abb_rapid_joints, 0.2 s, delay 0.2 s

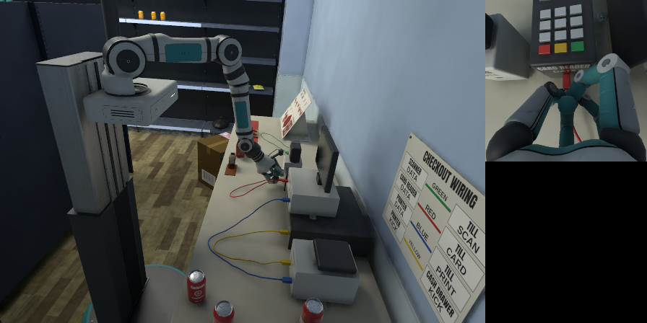R joints -34 81 89 33 -34 147, 614 287 41, 67 9 -74, -61 -50 -62, 17, tips 0 17 120, 19 -10 106, 4 10 134, 14 -17 87, -9 0 134. Torso joints 981. Base. Camera 511 -938 760, -5 88 -46, 99 9 5
MoveAbsJ [-34.3,80.8,88.7,33.5,-33.5,147.0], vmax, fine, tool0;
g_MoveTo 17.5;
Set_thumb [0.0,17.1,119.9];
Set_index [18.9,-10.2,106.1];
Set_middle [4.2,10.0,134.4];
Set_ring [13.8,-17.4,87.3];
Set_little [-9.2,0.3,134.2];
Set_torso [981.2];
Set_base [0.0,0.0,0.0];

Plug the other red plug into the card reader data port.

MoveAbsJ [-33.6,80.9,87.1,33.5,-32.8,146.2], vmax, fine, tool0;
g_MoveTo 3.4;
Set_thumb [0.0,19.4,117.9];
Set_index [18.9,-10.2,105.4];
Set_middle [-4.2,-0.6,124.3];
Set_ring [12.7,-17.4,92.7];
Set_little [2.5,3.3,125.7];
